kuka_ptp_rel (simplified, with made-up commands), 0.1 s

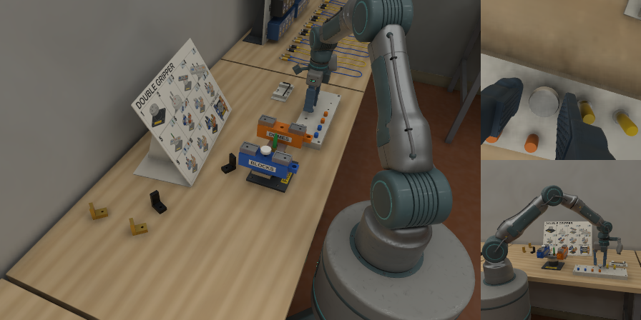R joints 46 45 83 0 52 121, 477 -459 915, 0 0 -100, 23 -97 0, 39. Torso joints 174. Base. Camera 10 661 1695, 42 -61 -67, -81 -59 3

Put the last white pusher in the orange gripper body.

PTP_REL {A1 -0.01, A2 0.09, A3 0.29, A4 0.00, A5 -0.39, A6 0.01}
